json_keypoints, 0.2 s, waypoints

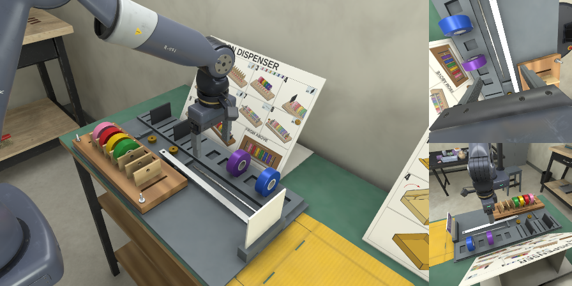R 557 -98 145, -1 0 -100, -100 0 1, 86. Base. Camera 121 -549 637, 55 56 -61, 72 -70 1
{"arm": {"points": [558.1, -98.3, 264.6, 610.4, -97.8, 144.4, 504.4, -97.8, 144.9]}, "base": [0.0, 0.0, 0.000]}

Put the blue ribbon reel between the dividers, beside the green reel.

{"arm": {"points": [587.0, -145.5, 257.9, 639.6, -145.6, 137.8, 533.6, -145.5, 138.1]}, "base": [-0.2, 0.0, 0.000]}
